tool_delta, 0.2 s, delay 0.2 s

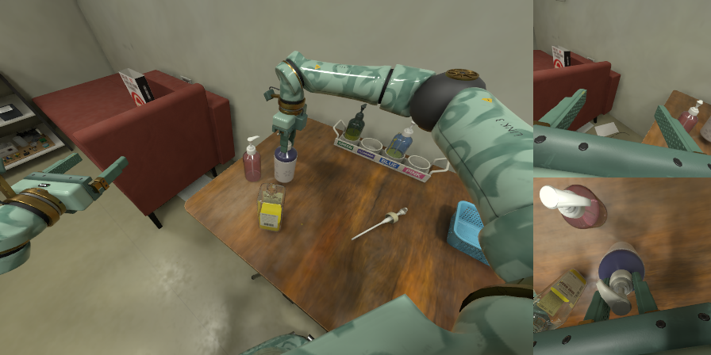R 65 383 480, 0 100 -1, 56 0 83, 30. L -375 296 315, 8 14 99, 100 2 -9, 100. Base. Head -20 48. Camera 556, 0 74 67, 100 0 0

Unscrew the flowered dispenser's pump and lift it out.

R500500500500500500494 L500500500 B474483475 E501500
